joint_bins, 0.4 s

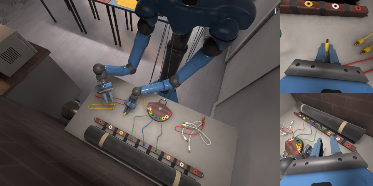R joints 25 20 118 52 -104 139, 571 -256 271, 58 58 -58, 71 -71 0, 27. L joints -49 19 75 -29 -59 -136, 541 -180 18, 69 -16 -71, -23 -97 0, 14. Torso joints 676. Base. Camera 772 80 1080, -38 -20 -90, -43 90 -1

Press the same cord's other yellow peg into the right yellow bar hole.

128 128 128 128 128 128 74 133 133 143 143 106 138 1 128 128 128 128
